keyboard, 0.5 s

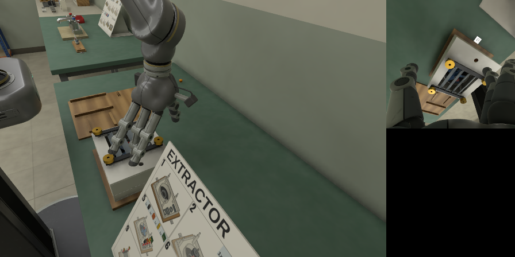R -80 373 446, -7 100 3, -51 -1 -86, 152, tips 0 -91 176, 30 122 160, 0 90 178, -30 125 157. Base. Camera 511, 3 63 78, 100 -5 0

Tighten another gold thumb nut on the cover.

> d1 r13 q45 l1 x34 thumb 0 16 1 middle 0 -18 0
